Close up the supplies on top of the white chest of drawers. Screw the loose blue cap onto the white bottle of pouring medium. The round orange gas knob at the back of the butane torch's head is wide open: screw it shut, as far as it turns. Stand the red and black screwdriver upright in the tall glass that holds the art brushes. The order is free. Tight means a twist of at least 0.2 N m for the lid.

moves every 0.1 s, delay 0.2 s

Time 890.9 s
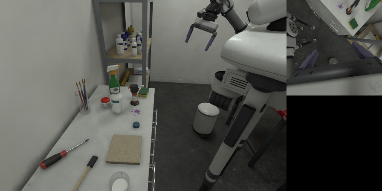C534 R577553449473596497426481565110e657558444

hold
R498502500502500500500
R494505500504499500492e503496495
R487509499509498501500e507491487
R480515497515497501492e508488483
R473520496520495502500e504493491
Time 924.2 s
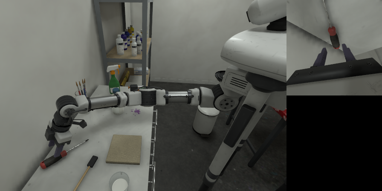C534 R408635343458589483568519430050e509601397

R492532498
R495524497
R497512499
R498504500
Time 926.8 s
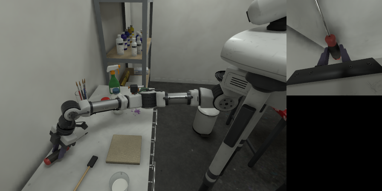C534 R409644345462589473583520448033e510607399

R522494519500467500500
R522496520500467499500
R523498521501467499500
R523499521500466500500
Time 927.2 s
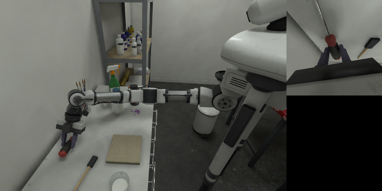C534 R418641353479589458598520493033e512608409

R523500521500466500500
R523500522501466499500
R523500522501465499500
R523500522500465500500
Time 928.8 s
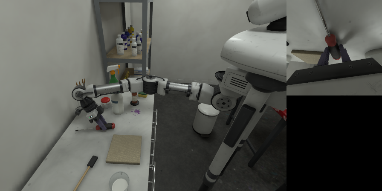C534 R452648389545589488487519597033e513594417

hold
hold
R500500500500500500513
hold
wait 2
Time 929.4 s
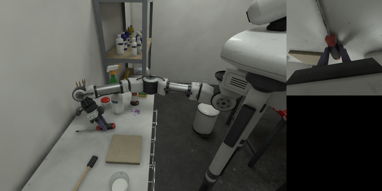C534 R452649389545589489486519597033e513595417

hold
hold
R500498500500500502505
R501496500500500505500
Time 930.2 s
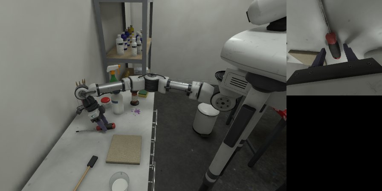C534 R453648389538592489485518597057e516593423

R507493502499502524500
R507494501499502525500
R508495501499503525500
R508495502499502525500
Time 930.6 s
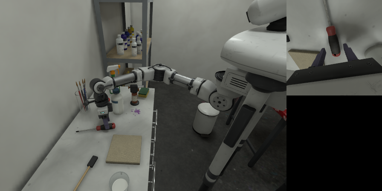C534 R455644390510599488482513598057e529588444

R508494502499502525500
R508494502499502524500e533509525
R508494502499502524500
R509494501499502525500
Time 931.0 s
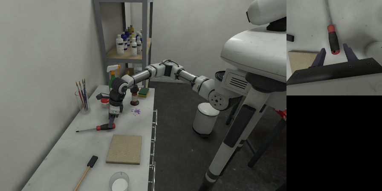C534 R459641390467594488482507598057e545587458

R509494501499502524500
R508493502499501522500
R506495502499501517500
R504497501500501511500
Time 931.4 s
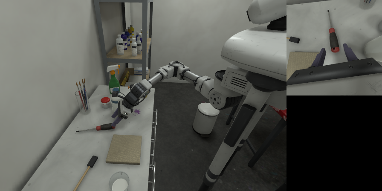C534 R463638391435575488484502599057e559594467

R502498500500501506500
hold
hold
hold
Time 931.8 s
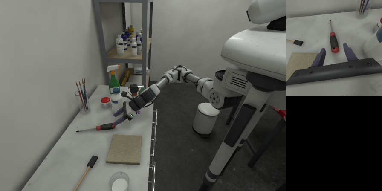C534 R465636391422562489485500599057e565601469

R496509499
R491519498500499500497
R487527497
R485530497e490517493
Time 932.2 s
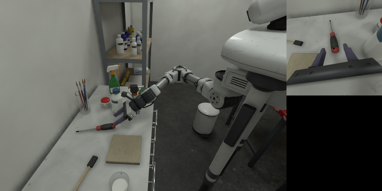C534 R464638391422562489486500599057e565603469

R488522498
R493511499
R498504500
R499503500
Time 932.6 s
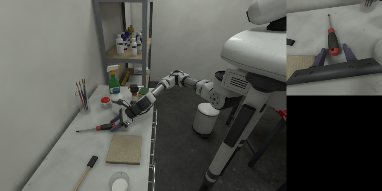C534 R459649390422562488485500599054e562609466

hold
R499503500501500500460
R499503500501500500460
R499503500501500499460
hold
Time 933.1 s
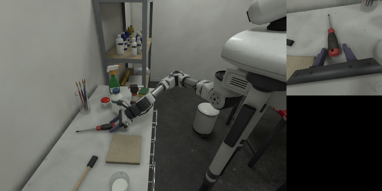C534 R458649390422561488484500599054e562610466

R499503503501501499460
R499503504501501500467
hold
hold
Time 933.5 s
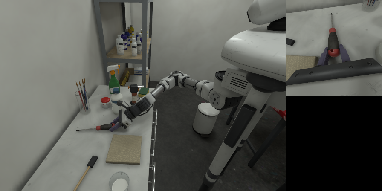C534 R458649389422561487484501599033e561610466

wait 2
R500498504
R501491505502501499500
R502478503502500499500
R503466503503499500500e498469503
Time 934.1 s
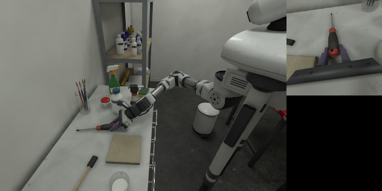C534 R458649389422561487484500599033e562610466

R500454504506497500500e497459502
R497447505509496500500
R494443505511495500500
R492443505511494501500e498449494
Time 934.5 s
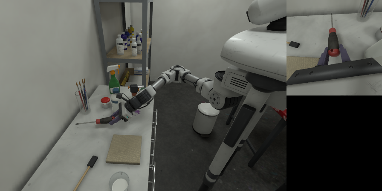C534 R459638391423563489483496599033e561598467

R491441505512493501500
R491440505512493500500
R491439505512494500500
R491441505512494500500
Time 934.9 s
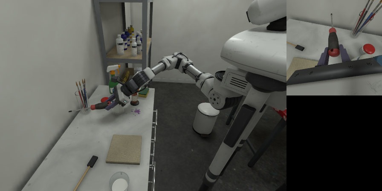C534 R456615394424564493475480595033e560576465

R491442506512494500500e494479489
R491442506511493500500e488491490
R491442506511493500500e483495488
R491442506512494500500e481494485
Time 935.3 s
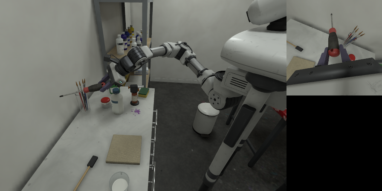C534 R452585396425566499465461585033e559561460

R491444506513493500500e479492482
R489447507514492499500e478491480
R487457509517490498500e479490479
R484469511521488497500e481492479
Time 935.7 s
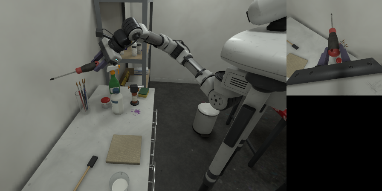C534 R448560399426567502455448572033e551558454

R480482514525485497500e483494481
R477493517528482495500e483499483
R476498518530481494500e485498483
R476499518530480493500e487495483
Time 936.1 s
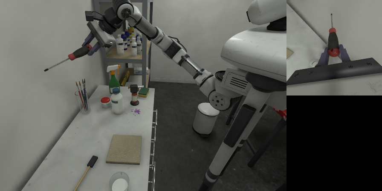C534 R442546403428569508443435549033e542555445

R477498518530480492500e485498481
R477498519530480491500e485496479
R476497519529479489500e486494475
R477493519529479488500e484494471
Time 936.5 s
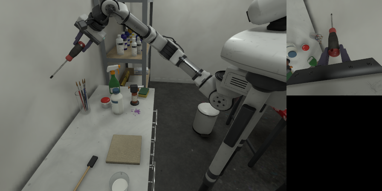C534 R430545412433571519427433492033e535554437

R478491518528479488500e485492466
R479492518527479487500
R481494517524481488500
R484498514520484490500
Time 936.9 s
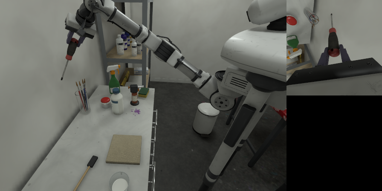C534 R421544419438573528426456450033e528550423

R488508510514489493500
R492518507509493496500
R496528504505497498500
R499533501
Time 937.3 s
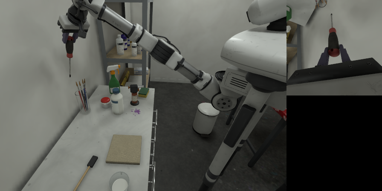C534 R413543426442573536439491421033e524548409

R501532499
R502527499
R501519499
R500512500
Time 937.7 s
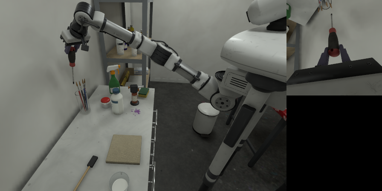C534 R412557427443572538441496419033e525555422

hold
hold
hold
R500500499
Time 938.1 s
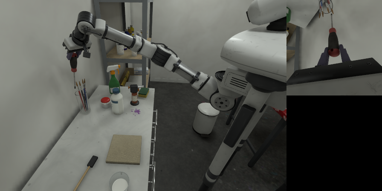C534 R413563427443573538441496419033e526558426

R500500499500499499500
R500502499501496497500
R499505498502493494500
R497515498502491491500
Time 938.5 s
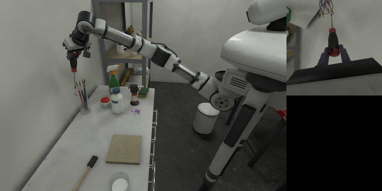C534 R413563427443573537442496418033e525558425

R494525499501491490500
R492536501500495491500
R491542503499498493500
R492544503498499495500
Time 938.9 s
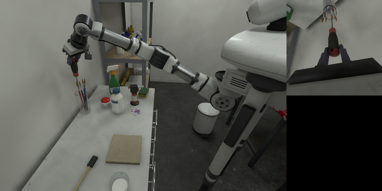C534 R412569426448579532452504412033e523559422

R493543503498500496500
R495540502498500496500
R496535501498500497500
R497527500499500498500e495516501
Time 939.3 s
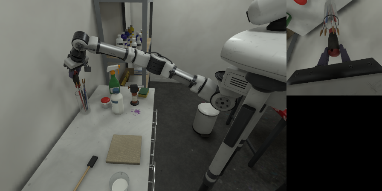C534 R408590428455584529454506411033e520567421

R498520500499500498500
R499512500
R499506500500500499500
hold
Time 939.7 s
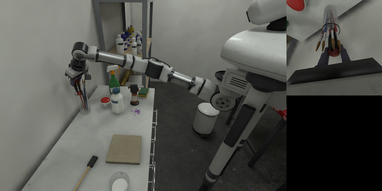C534 R407601428458586527454506411033e518574422

hold
hold
R501500501500500500513
hold
R500500500
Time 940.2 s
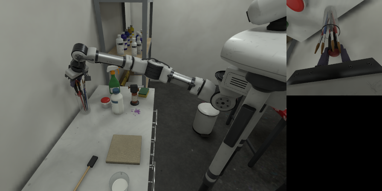C534 R406602428459587527455506411033e517575421

hold
hold
hold
hold
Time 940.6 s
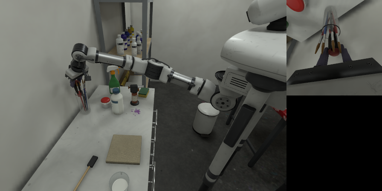C534 R406602428459587527455506411044e517575421

hold
R502496499
R505490497
R509480494500500501500
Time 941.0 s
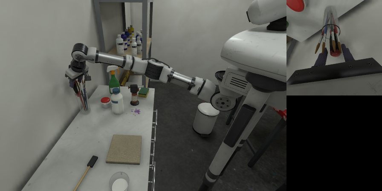C534 R406602428459587527455506411046e517575421

R513471492500499502510
R520463491500498505500
R526460491499497509520
R528462492499496511500
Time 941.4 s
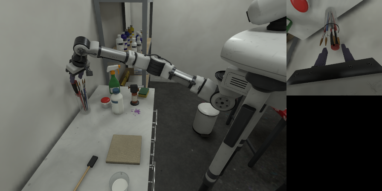C534 R411592425456586527455505411046e520571425

R527467492499496512506e525496534
R520475494500497509500e518500523
R512485497500498506500e512500514
R505494498
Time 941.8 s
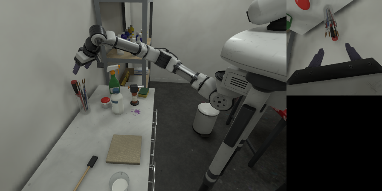C534 R423576421441577524460498409070e531567440

R501498500
hold
R500500500
hold
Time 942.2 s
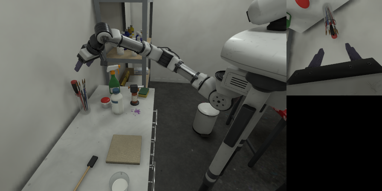C534 R425574421438575523461496408070e534567444

hold
hold
hold
hold
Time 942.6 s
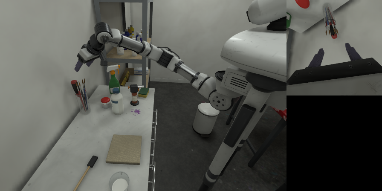C534 R425574421438575523461496408070e534567444

hold
hold
hold
hold
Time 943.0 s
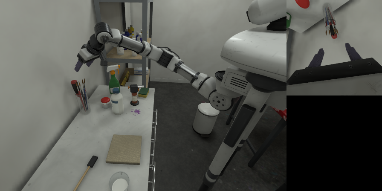C534 R425574421438575523461496408070e534567444

done
